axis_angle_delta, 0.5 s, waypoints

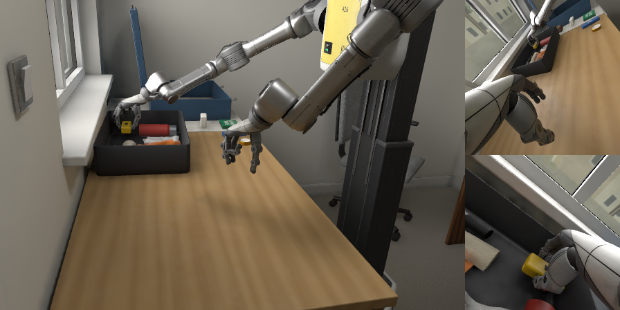R 844 -382 63, 18 -1 -98, 98 -4 18, 35, tips 14 25 134, 26 76 135, 7 76 135, -11 47 60. L 518 283 152, 0 0 -100, -56 83 0, 69, tips 12 -8 134, 26 -93 135, 7 -94 136, -11 -44 71. Base. Camera 789 1218 551, -23 -90 -36, -97 23 5

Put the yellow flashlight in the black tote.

right position: 0.0 -0.1 -1.3; rotation: -0.91 -0.32 0.27 0.1; gripper: 2.0; thumb: -0.1 2.6 -0.7; index: -0.2 -1.3 -0.3; middle: -0.1 -1.0 -0.3; ring: 0.0 -0.1 0.0
left position: 0.0 0.0 0.0; gripper: 6.9; thumb: 0.1 0.0 0.0; index: 0.0 0.0 0.0; middle: 0.0 0.0 0.0; ring: 0.0 0.0 0.0
base: 0.0 0.0 0.0
